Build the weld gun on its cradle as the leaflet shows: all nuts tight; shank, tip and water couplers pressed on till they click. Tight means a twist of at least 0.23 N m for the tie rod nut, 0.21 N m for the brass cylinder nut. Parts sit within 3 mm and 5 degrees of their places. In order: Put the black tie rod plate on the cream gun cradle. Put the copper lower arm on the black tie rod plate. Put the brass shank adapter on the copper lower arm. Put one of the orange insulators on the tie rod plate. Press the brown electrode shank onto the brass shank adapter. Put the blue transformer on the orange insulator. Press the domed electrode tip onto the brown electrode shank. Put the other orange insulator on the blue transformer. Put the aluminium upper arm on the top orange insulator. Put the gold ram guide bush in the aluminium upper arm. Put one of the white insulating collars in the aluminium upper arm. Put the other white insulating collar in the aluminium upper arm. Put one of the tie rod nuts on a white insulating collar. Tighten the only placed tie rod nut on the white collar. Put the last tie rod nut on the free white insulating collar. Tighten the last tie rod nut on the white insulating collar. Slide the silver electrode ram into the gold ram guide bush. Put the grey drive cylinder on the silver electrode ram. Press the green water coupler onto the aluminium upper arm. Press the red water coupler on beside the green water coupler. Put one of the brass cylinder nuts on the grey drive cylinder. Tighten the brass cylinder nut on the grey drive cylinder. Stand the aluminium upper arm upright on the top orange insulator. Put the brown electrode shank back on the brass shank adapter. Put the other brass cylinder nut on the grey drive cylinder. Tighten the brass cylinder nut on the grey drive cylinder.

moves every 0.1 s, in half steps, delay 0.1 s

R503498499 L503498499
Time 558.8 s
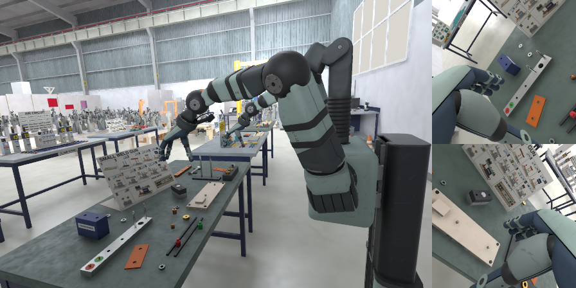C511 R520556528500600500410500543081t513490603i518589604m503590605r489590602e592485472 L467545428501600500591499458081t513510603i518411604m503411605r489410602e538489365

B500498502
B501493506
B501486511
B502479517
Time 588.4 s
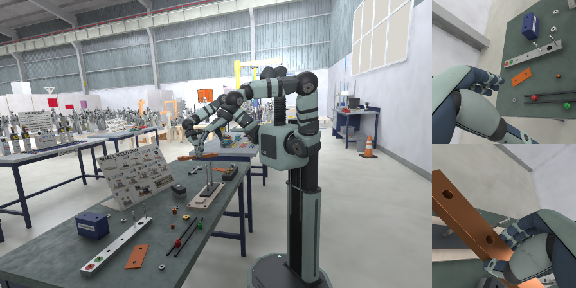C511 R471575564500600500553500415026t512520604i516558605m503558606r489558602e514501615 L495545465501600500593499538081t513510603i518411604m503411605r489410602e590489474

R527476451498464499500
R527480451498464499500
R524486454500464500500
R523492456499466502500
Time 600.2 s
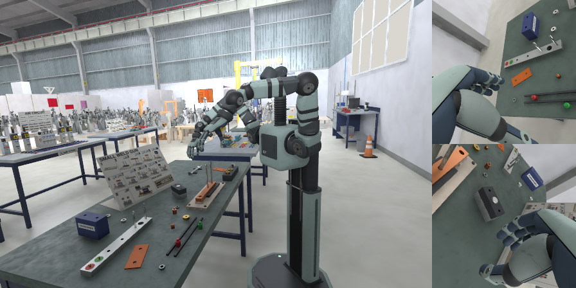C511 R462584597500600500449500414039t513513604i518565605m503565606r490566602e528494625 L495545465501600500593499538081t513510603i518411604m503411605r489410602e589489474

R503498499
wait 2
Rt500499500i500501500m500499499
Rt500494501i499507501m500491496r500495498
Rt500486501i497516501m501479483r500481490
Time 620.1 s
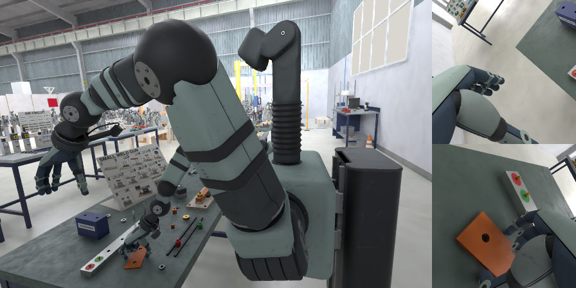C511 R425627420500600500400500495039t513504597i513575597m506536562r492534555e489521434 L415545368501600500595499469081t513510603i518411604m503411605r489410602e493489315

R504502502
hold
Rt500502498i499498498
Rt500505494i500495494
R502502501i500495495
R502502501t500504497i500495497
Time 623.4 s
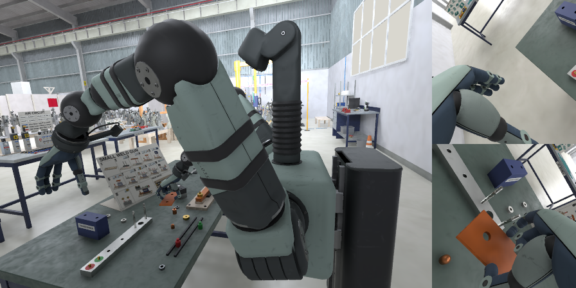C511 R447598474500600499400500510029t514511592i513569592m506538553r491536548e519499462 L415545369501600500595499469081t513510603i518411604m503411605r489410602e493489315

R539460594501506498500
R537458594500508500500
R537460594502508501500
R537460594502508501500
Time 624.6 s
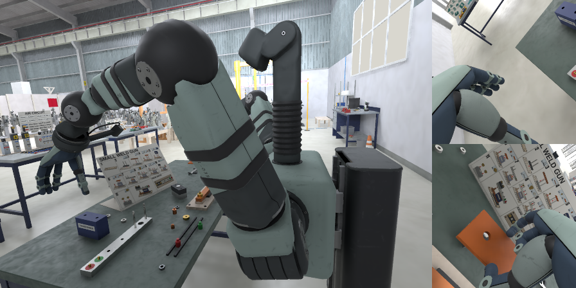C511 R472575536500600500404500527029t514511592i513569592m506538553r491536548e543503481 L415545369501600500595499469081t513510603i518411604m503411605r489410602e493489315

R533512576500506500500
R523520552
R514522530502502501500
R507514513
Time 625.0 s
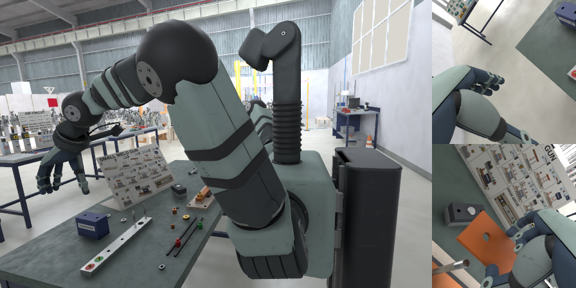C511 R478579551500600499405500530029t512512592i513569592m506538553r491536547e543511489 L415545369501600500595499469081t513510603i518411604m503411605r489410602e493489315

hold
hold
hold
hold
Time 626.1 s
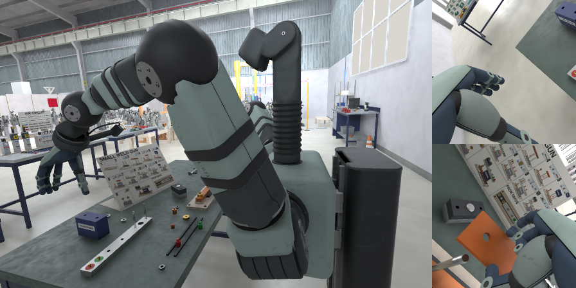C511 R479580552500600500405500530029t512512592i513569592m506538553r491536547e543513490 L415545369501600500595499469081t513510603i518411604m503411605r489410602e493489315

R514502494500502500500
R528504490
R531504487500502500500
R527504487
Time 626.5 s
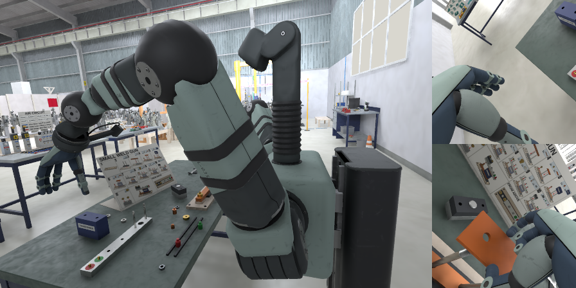C511 R482581551500600500405500531029t512512592i513569592m506538553r491536547e545512489 L415545369501600500595499469081t513510603i518411604m503411605r489410602e493489315

R519502490500502500500
R510500494
hold
R504498497
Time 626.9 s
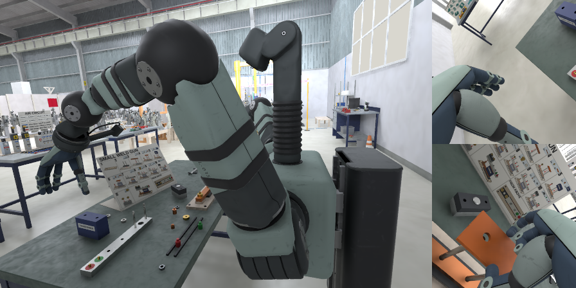C511 R485582550500600500405500532029t512512592i513569592m506538553r491536547e548510488 L415545369501600500595499469081t513510603i518411604m503411605r489410602e493489315

hold
hold
R500500496501500498500
R500504496
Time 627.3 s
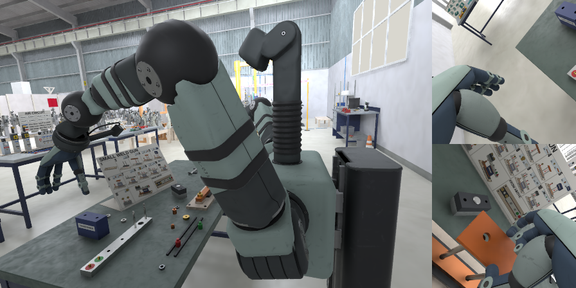C511 R486582550500600500405500532029t512512592i513569592m506538553r491536547e548510488 L415545369501600500595499469081t513510603i518411604m503411605r489410602e493489315

R500506496
R502508496
R502508496502500501500t501511497
R504506497
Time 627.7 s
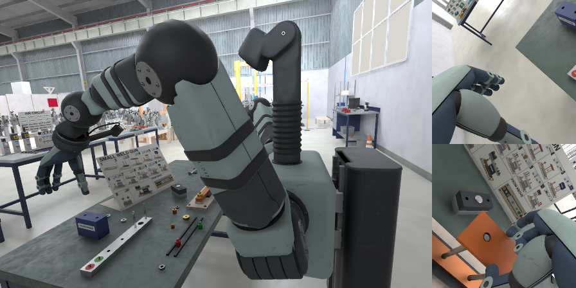C511 R485584550501600500405501532029t512512592i513569592m506538553r491536547e548510488 L415545369501600500595499469081t513510603i518411604m503411605r489410602e493489315

hold
hold
R502498496
hold
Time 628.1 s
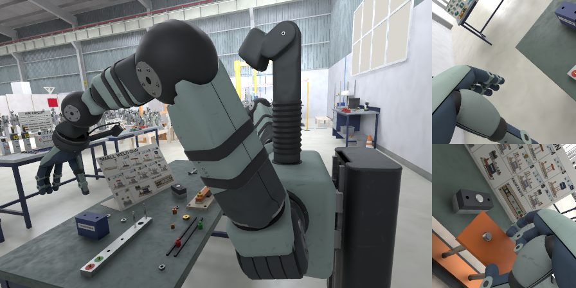C511 R485585550500600500405500532029t513512592i513569592m506538553r491536547e548510488 L415545369501600500595499469081t513510603i518411604m503411605r489410602e493489315

R502500496
R502510496
R502524496
R502540496
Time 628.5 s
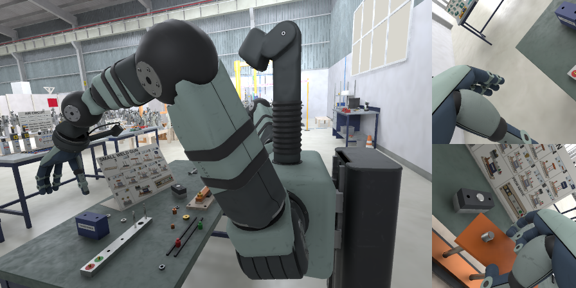C511 R485587550500600501405500532029t512512592i513569592m506538553r491536547e547511489 L415545369501600500595499469081t513510603i518411604m503411605r489410602e493489315

R502552496
R502562496
R502564496
R502566496
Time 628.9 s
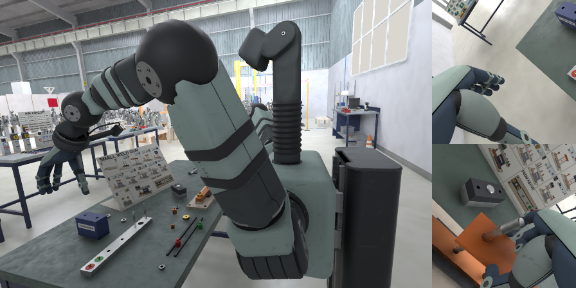C511 R485599550501600500405500532029t513512592i513569592m506538553r491536547e546515492 L415545369501600500595499469081t513510603i518411604m503411605r489410602e493489315

R502564496
R502558496e496540521
R504550497
R504536497
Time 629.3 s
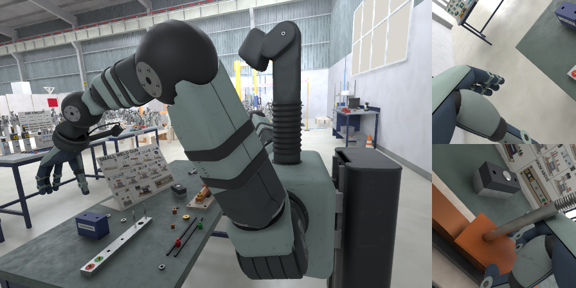C511 R486613550501600500405500532029t512512592i513569592m506538553r491536547e544523496 L415545369501600500595499469081t513510603i518411604m503411605r489410602e493489315

R501520498
R501508498
hold
hold
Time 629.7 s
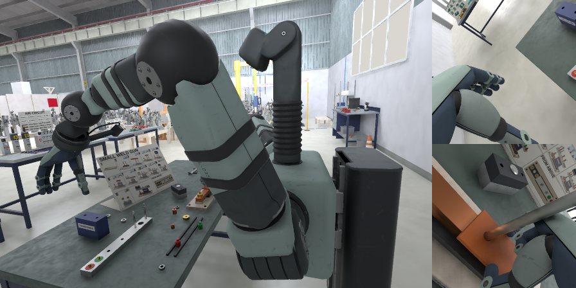C511 R486617550501600501405500532029t513512592i513569592m506538553r491536547e544527498 L415545369501600500595499469081t513510603i518411604m503411605r489410602e493489315

hold
Rt500506499i501493499
Rt500500501i500499500
R502500496t500499500i500501501
Rt499499500i500501502
Rt500499500i500502502
R502494496t499498501i500502503
R502474496t501494504i500505507
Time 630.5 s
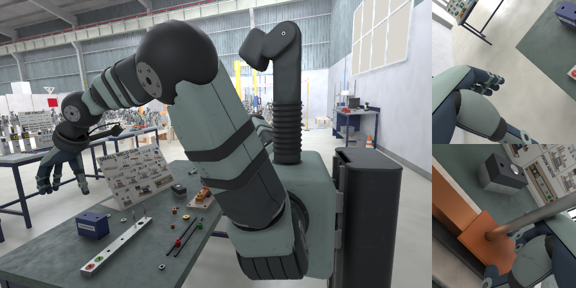C511 R486617550500600501405500532031t513510591i513571593m506538553r491536547e544527498 L415545369501600500595499469081t513510603i518411604m503411605r489410602e493489315

R501450498t500493506i500506507m500499504r500499504
R502426496t500495504i500503503m500500505
R502412496t500498502i500499498m500500505r500499504
R502402496m500500505r501499504
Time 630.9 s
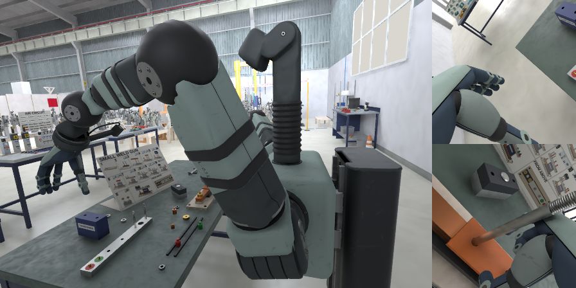C511 R486608550500600501405500532041t513504597i513577601m506537556r491535550e545521495 L415545369501600500595499469081t513510603i518411604m503411605r489410602e493489315

R500398496t500502497m500499505r501498505
R497402489t500505494i500497496
R490414481t500509494i500493493
R483440471t501510496i501491494
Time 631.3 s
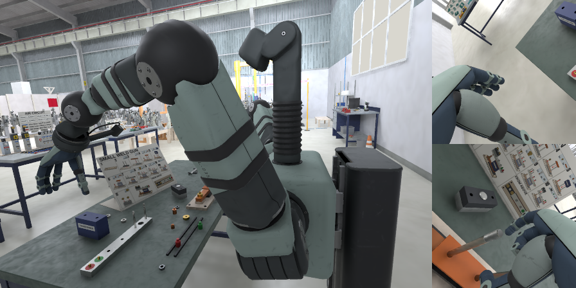C511 R485587549500600501405500532037t513506594i513574597m506536562r492533555e548511489 L415545369501600500595499469081t513510603i518411604m503411605r489410602e493489315

R476464463t501505498i501490497
R468488457t500503500i500497500
R463508449500498500500t500503500i500496500
R459532440
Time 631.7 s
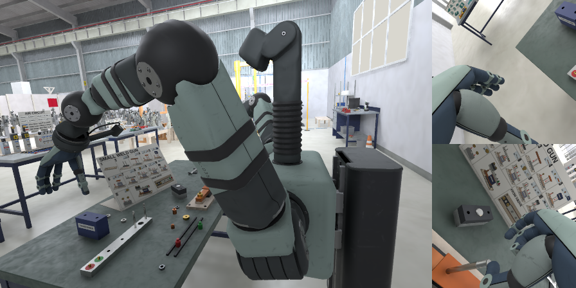C511 R480578542500600501405500532023t514514591i514563591m506536563r492533556e546505483 L415545369501600500595499469081t513510603i518411604m503411605r489410602e493489315

R453548433
R451556430t500502500
R451558430t500500499i500498500m500500499
R451556430t500498500i500499500m499500500
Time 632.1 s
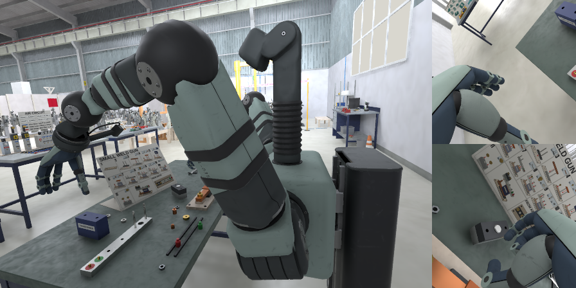C511 R469588529500600500405500532019t513517591i514561591m506536563r492533556e539504481 L415545369501600500595499469081t513510603i518411604m503411605r489410602e493489315

R452556428t500499500
R451556430t501501500e448520496
R453556430
R453558430500498500500t500501500
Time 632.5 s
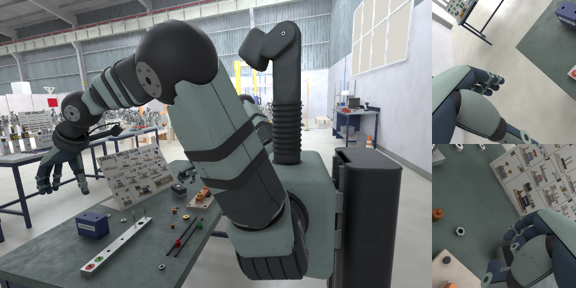C511 R458601514500600501405500532019t514517590i514560591m505536562r492533556e528506479 L415545369501600500595499469081t513510603i518411604m503411605r489410602e493489315

R452556432
R458546442
R469534455
R486518475
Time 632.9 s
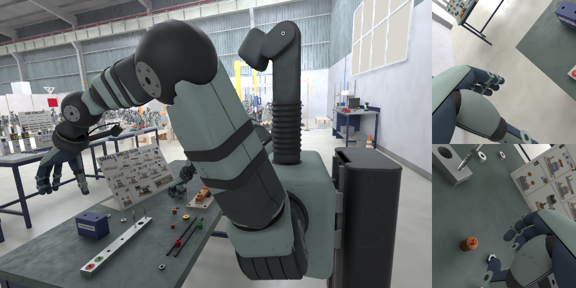C511 R447613500501600501405501531018t514518590i514560591m505536562r492533556e516512476 L415545369501600500595499469081t513510603i518411604m503411605r489410602e493489315

hold
R503498499
hold
hold
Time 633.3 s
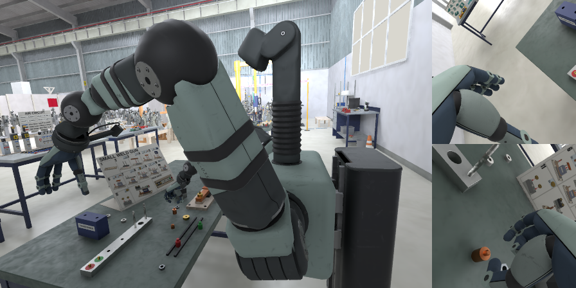C511 R445616497500600501405500531018t514518590i514560591m505536562r492533556e513514475 L415545369501600500595499469081t513510603i518411604m503411605r489410602e493489315

hold
hold
R502498501
hold
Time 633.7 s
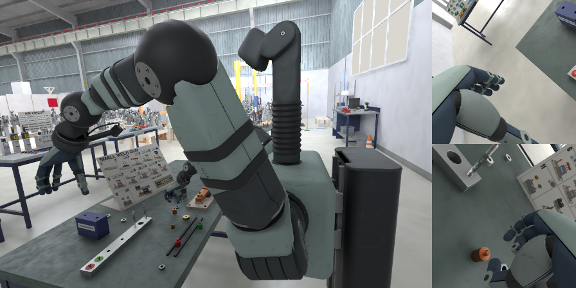C511 R445616497500600501405500531018t514518590i514560591m505536562r492533556e513514475 L415545369501600500595499469081t513510603i518411604m503411605r489410602e493489315

hold
hold
R501516498
R498532499499500502500
R498538499
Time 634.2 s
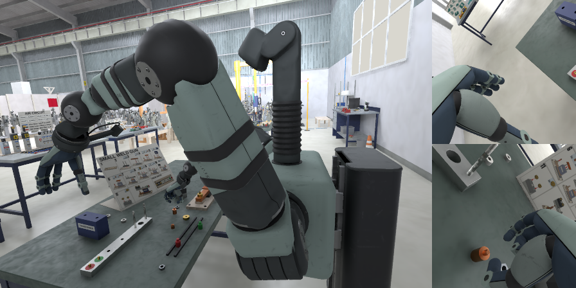C511 R445617497500600501405500531018t514518590i514560591m505536562r492533556e512515476 L415545369501600500595499469081t513510603i518411604m503411605r489410602e493489315

R501534498
R503528499
R504522497t500502500i500499500
R502512496t501505500i501495500
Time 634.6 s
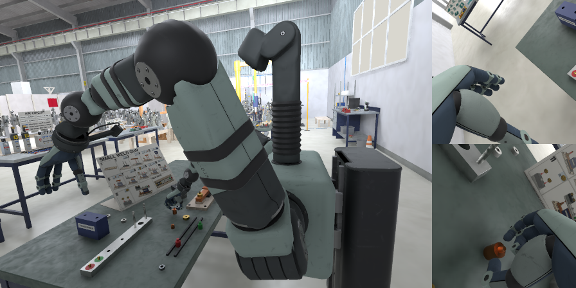C511 R445625497500600500405500531018t514518590i514560591m505536562r492533556e509520477 L415545369501600500595499469081t513510603i518411604m503411605r489410602e493489315

R501504498
Ri500495500
Rt500502500i500495500
Rt500502500i500495500
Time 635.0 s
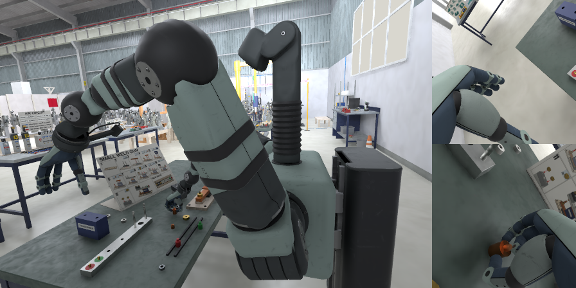C511 R445627497500600500405500531011t515522590i515555591m505536562r492533556e509521478 L415545369501600500595499469081t513510603i518411604m503411605r489410602e493489315

Rt500502500i501495500
Rt500499500i500499500
Rt500501499i500498498m501500499r500501499
Rt500504498i500496497m501500498r500500498
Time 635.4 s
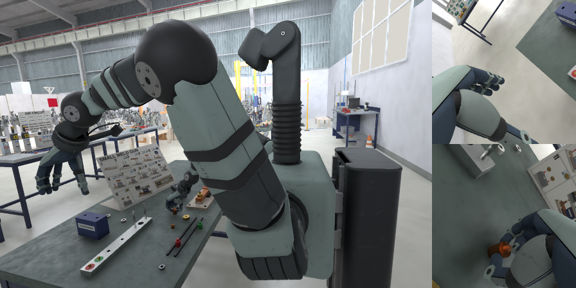C511 R445627497500600500405500531008t514523591i515552592m505536562r492533556e509521478 L415545369501600500595499469081t513510603i518411604m503411605r489410602e493489315

Rt500506497i501494497m500500497r500500497
Ri501495498m500500497
Rt501506498i501494498m500500497r500500498
R501496498m500500497r500500498
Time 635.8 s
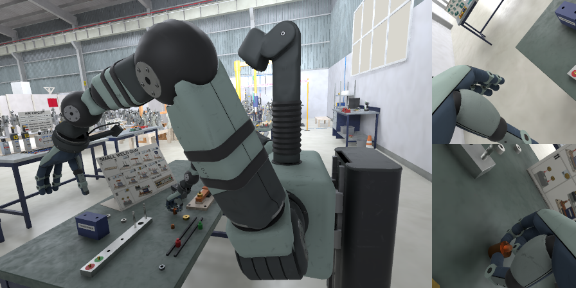C511 R445627497500600500405500531006t514525589i515552591m505536559r492534553e509521478 L415545369501600500595499469081t513510603i518411604m503411605r489410602e493489315

R503486499r500500498
R503476499i501493497m500500497r500500498
R506466501500502500500
R512458506t500505498m500500498r500500498
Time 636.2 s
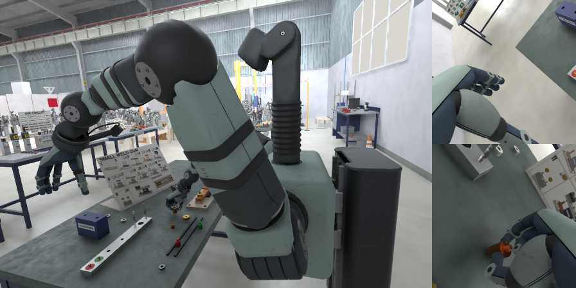C511 R445624497500600500405500531006t515525590i515551591m505536556r492534550e510520477 L415545369501600500595499469081t513510603i518411604m503411605r489410602e493489315

R528454516500506500500
R546454528500512500500m500501499r500501498
R562452541500516500500
R575450550500518500500
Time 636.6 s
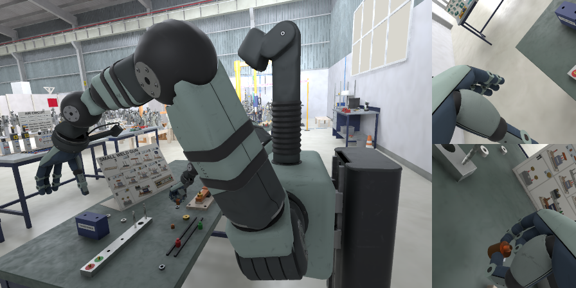C511 R450615501500600500407500536006t515525590i515551592m505537554r492534548e517512477 L415545369501600500595499469081t513510603i518411604m503411605r489410602e493489315

R581452553500520500500
R579456552500520500500m500501499r499501499
R561474538501516498500
R541492526501510498500
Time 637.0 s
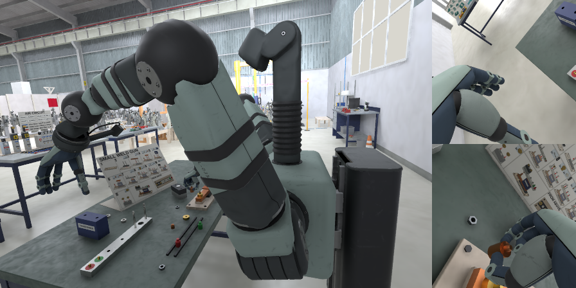C511 R467605512499600500413499549007t515525590i515551592m505538553r492535547e532504479 L415545369501600500595499469081t513510603i518411604m503411605r489410602e493489315

R527508518500506500500
R519516512500506500500
R512512504
hold
